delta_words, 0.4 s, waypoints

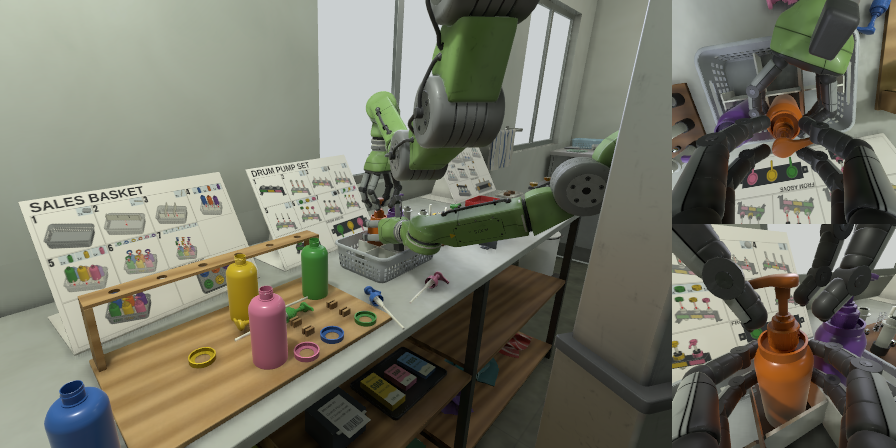R 122 339 1003, -31 24 92, 95 0 32, 47, tips 19 -31 146, 18 32 145, -18 35 146, -18 -35 146. L 124 266 1001, 0 100 -1, -83 0 -56, 30, tips 18 23 146, 18 -23 146, -18 -23 147, -18 23 146. Base. Camera 1276, 0 31 95, 100 0 0

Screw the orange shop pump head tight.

R right 0 tipaway 0 close 15t499521493i500467489m500462486r500538486 L left 2 cw 17 close 16t500491500i500509500m500509500r500491500 B500500500
